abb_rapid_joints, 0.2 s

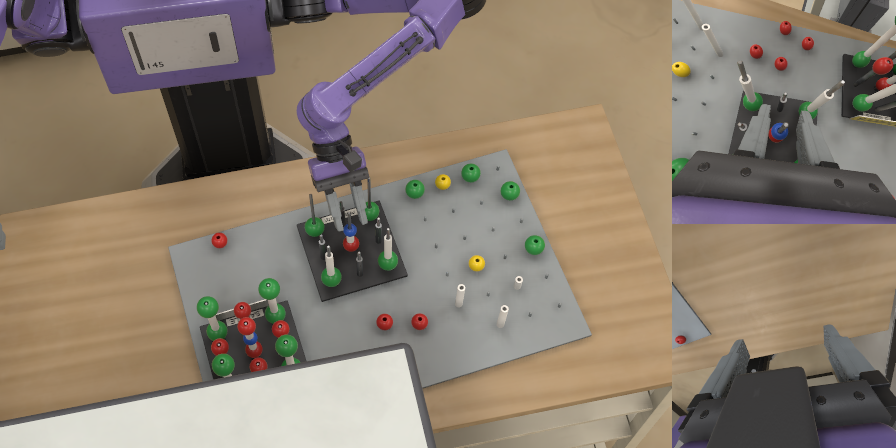R joints 155 -3 -23 77 42 -98 8, 528 -363 1089, 0 0 -100, 0 -100 0, 94. L joints 138 71 48 136 37 83 54, 499 269 946, 66 11 -74, 17 -99 0, 34. Torso joints 649. Base. Camera 1349 203 2542, -47 2 -88, 12 99 -4
T_ROB_R: MoveAbsJ [155.5,-2.9,-23.3,76.7,42.0,-98.1,7.9], vmax, fine, tool0;
T_ROB_R: g_MoveTo 94.0;
T_ROB_L: MoveAbsJ [137.8,71.2,47.7,135.7,37.2,82.9,54.5], vmax, fine, tool0;
T_ROB_L: g_MoveTo 34.0;
Set_torso [649.4];
Set_base [0.0,0.0,0.0];

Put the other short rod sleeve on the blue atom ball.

T_ROB_R: MoveAbsJ [155.4,-3.0,-23.2,76.6,42.1,-98.2,8.0], vmax, fine, tool0;
T_ROB_L: MoveAbsJ [143.9,73.9,50.0,129.8,46.5,86.4,41.0], vmax, fine, tool0;
Set_base [0.1,0.0,0.0];
